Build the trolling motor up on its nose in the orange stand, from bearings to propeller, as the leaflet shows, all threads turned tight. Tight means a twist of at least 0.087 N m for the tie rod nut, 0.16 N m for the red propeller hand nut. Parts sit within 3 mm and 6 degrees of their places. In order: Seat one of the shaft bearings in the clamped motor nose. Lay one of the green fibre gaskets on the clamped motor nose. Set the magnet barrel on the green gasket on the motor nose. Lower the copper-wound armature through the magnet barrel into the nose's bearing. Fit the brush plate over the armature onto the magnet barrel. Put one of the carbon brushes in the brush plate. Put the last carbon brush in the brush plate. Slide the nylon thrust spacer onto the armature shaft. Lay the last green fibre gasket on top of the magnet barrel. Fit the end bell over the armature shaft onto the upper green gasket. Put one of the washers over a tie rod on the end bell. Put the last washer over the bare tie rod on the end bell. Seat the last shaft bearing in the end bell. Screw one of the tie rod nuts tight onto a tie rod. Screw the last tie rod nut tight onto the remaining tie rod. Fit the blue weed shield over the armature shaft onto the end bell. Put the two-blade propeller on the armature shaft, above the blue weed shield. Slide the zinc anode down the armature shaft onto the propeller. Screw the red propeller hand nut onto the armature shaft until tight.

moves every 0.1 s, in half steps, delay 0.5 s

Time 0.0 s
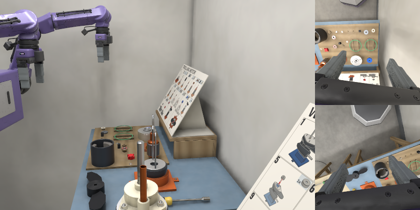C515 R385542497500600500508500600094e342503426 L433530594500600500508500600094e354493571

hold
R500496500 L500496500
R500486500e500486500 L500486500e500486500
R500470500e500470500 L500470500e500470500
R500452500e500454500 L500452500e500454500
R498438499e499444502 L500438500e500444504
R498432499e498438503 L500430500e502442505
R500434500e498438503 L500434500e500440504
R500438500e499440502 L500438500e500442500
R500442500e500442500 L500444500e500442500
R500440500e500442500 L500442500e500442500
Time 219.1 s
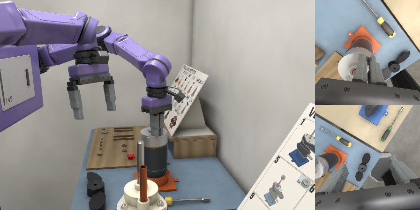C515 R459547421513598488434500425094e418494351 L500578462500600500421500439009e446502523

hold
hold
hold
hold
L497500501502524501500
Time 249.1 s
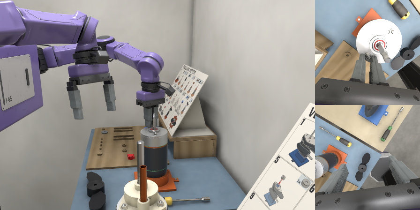C515 R459547421513598488434500425094e418494351 L494577482500600500429500430015e444511549

L508500507500640500500
L509500505500646500500
L511500501500648500500
L512500500500646500500
L511500497500648500500
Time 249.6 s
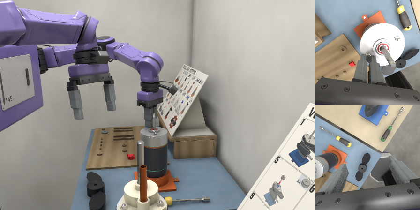C515 R459547421513598488434500425094e418494351 L494577482500600500430500429010e444511549

L510500494500648500500e503494486
L508500493500640500500e505500487
L506500494500602500500
L502500497500552500505
L496500500500482500500
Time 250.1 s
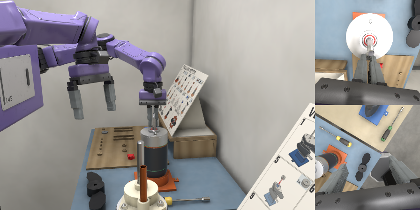C515 R459547421513598488434500425094e418494351 L497577483500600500402500519010e444508547

L494498503500422500500
L490500506500380500500
L490500506500360500500
L489500503500354500500
L487498499500352500500
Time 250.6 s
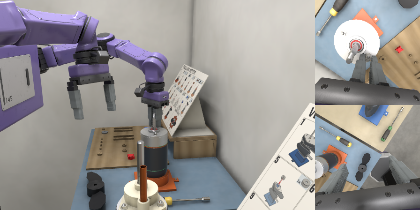C515 R459547421513598488434500425094e418494351 L498577482500600500430500571015e444508545

L488498498500352500500
L487500495500352500500
L488500493500354500500
L492500491500360500500
L494500494500398500500
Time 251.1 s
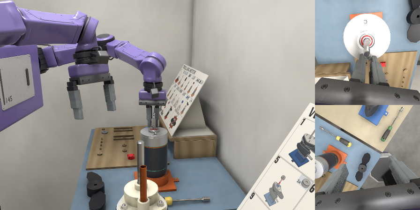C515 R459547421513598488434500425094e418494351 L496577483500600500400500492015e444509548

L497500496500446500493
L502500501500520500500
L504500505500580500500
L506500506500622500500
L508500507500640500500
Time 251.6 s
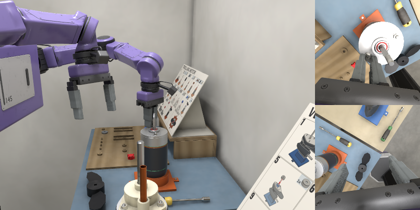C515 R459547421513598488434500425094e418494351 L494577482500600500449500414015e444511549

L511500504500644500500e500494496
L511500501500646500500
L512500500500646500500
L511500497500648500500
L510500494500648500500
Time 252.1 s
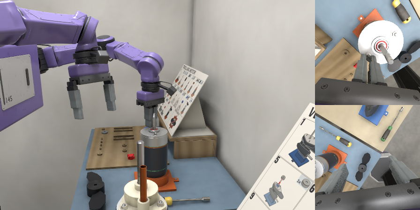C515 R459547421513598488434500425094e418494351 L495577483500600500417500444010e444510548

L509500492500640500500
L506500494500604500500
L500500496500554500505
L496500500500482500500
L494500503500420500500
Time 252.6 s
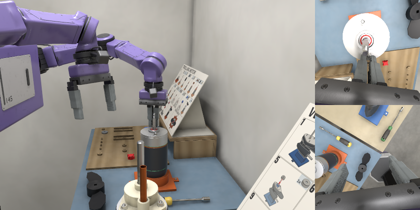C515 R460547421513598488434500425094e418494351 L497577483500600500404500529010e444509547

L493498505500378500500
L490500506500360500500
L487500502500356500500
L486500501500354500500e498518515
L486500497500352500500e500520512
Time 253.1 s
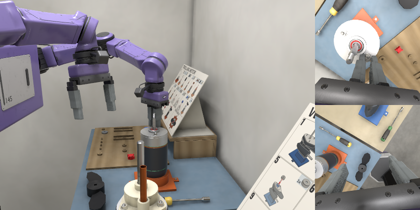C515 R459547421513598488434500425094e418494351 L497577482500600500422499563015e444507545

L487500495500352500500e500516509
L491500492501352498500e499512506
L491500492501360498500
L495498493500396500500
L496500495500440500500
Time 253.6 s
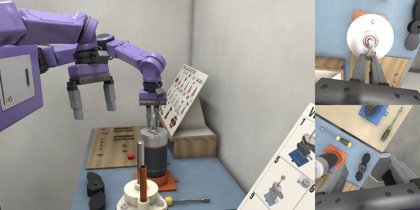C515 R459547421513598488434500425094e418494351 L495577483499600500402499482015e444509547

L498500499
hold
hold
hold
hold
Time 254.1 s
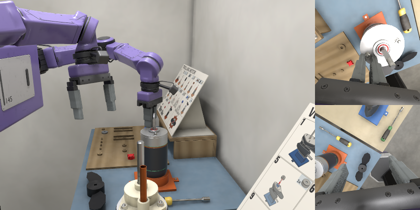C515 R459547421513598488434500425094e418494351 L494577482500600500455500411014e444512549

hold
L500502500
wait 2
L503500504500544500493
L506500506500588500500
L508500507500626500500
L510500506500640500500
L511500504500646500500
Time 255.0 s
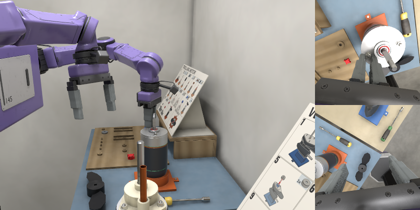C515 R459547421513598488434500425094e418494351 L493577482500600500458500409014e444512548

L512500502500648500500
L512500500500648500500
L511500497500648500500
L510500494500648500500
L509500492500640500500
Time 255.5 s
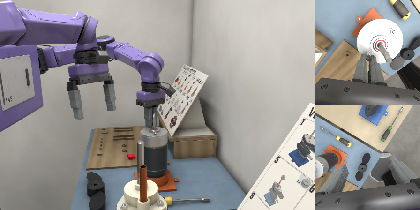C515 R459547421513598488434500425094e418494351 L494577483500600500418500443010e444510548

L507500492500602500500
L501500494500552500505
L497500498500480500500
L494500503500420500500
L490500506498380499500e496512519
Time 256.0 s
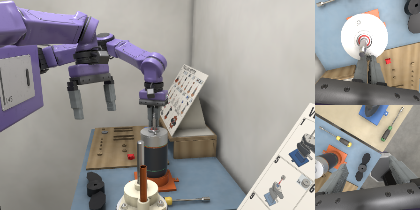C515 R460547421513598488434500425094e418494351 L497578483500600500408500539009e444508546

L490500506498362499500e495514520
L486498504498356499500e496514519
L487500502500354500500e497512514
L488498498500352500500e500512509
L487500495500352500500
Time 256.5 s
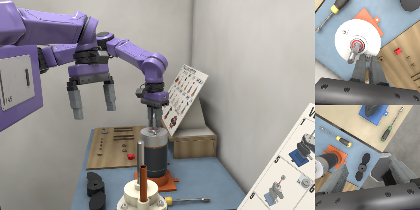C515 R459547421513598488434500425094e418494351 L497578482500600501422500562014e444507545

L489500491500352500500
L492500491500360500500
L494500494500396500500
L497500496500448500494
L499500502500520500500
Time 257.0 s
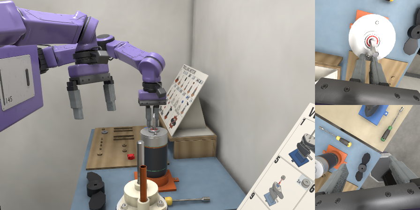C515 R459547421513598488434500425094e418494351 L495577483500600500407500463014e444510548

L503500504500580500500
L506500506500620500500
L508500507500638500497
L510500506500646500500
L511500504500648500500
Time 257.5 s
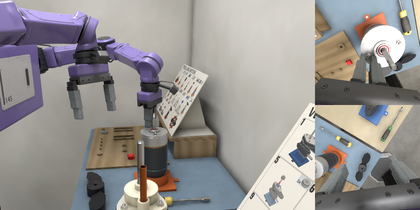C515 R459547421513598488434500425094e418494351 L494577482500600500455500411010e444512549

L512500500500648500500
L511500497500648500500
L512500495500648500500
L510500494500640500500
L506500494500602500500
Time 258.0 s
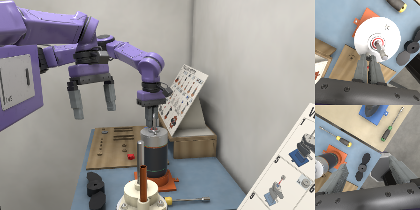C515 R460547421513598488434500425094e418494351 L495577483500600500408500461010e444509548

L502500497500552500505
L497500501500480500500
L495500504500420500500e500512509
L490500506500380500500
L488500505500362500500
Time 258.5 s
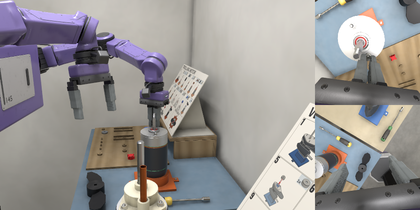C515 R459547421513598488434500425094e418494351 L497577483500600500417500556009e444507546

L487500502500356500500
L488500500500354500500
L488498498500352500500
L489498496500352500500
L488500493502352501500
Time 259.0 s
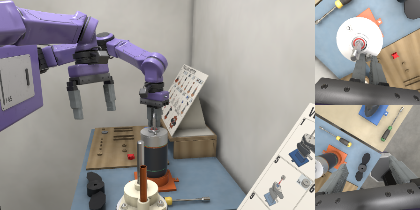C515 R459547421513598488434500425094e418494351 L497578483500600500412500548014e444508546

L491500492500360500500
L495500493500396500500
L497500496500448500494
L502500501500520500500
L503500506500580500500
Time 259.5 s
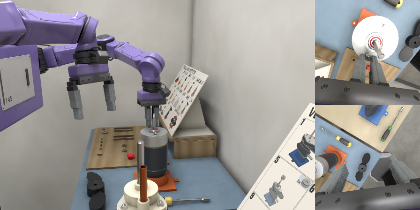C515 R459547421513598488434500425094e418494351 L495577483500600500411500454014e444510548

L507500508500620500500
L509498508500638500500
L510500506500644500500
L511500501500646500500e501496494
L512500500500648500500
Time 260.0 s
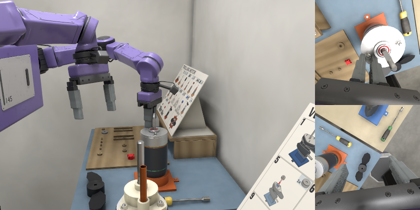C515 R459547421513598488434500425094e418494351 L494578482500600500453500412014e444511548

L511500497500648500497
L510500494500648500500
L508500493500640500500
L506500494500604500500
hold
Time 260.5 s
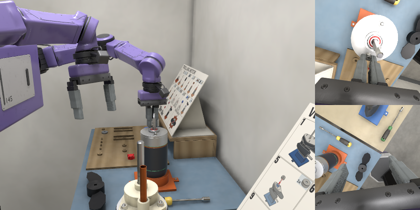C515 R459547421513598488434500425094e418494351 L496578483500600500401500489011e444509547

hold
hold
hold
hold
L496498503500456500505
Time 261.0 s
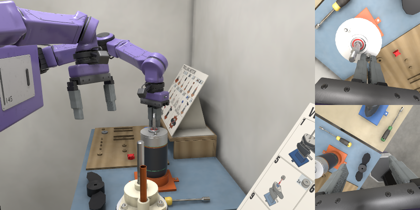C515 R460547421513598488434500425094e418494351 L498578482500600500426499568010e444508545

L493498505500412500500
L490498506500374500500
L488500505500360500500
L487500502500354500500
L488502500500354500500
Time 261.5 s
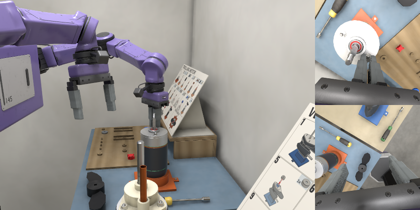C515 R459547421513598488434500425094e418494351 L498578482500600500434500575010e444507545

L488500498500352500500
L489500496500354500500e500516509
L488498493500352500500e501516507
L491500492500360500500e503518504
L495500493500396500500
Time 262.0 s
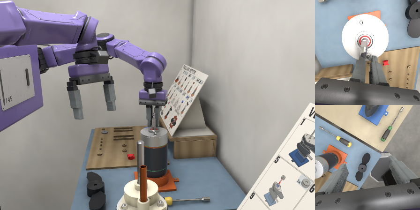C515 R459547421513598488434500425094e418494351 L496577483500600500401500511015e444508547

L497500496500448500493
L502500501500520500500
L504500505500580500500
L506500506500620500500
L508500507500638500500
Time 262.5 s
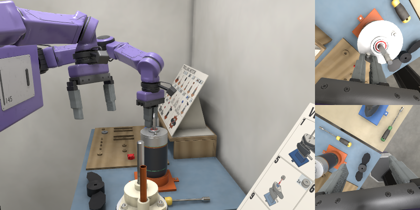C515 R459547421513598488434500425094e418494351 L494577482500600500443499418015e444511549

L510500506500646500500
L512500502500648500500
L512500500500648500500
L511500497500648500500
L510500494500648500500
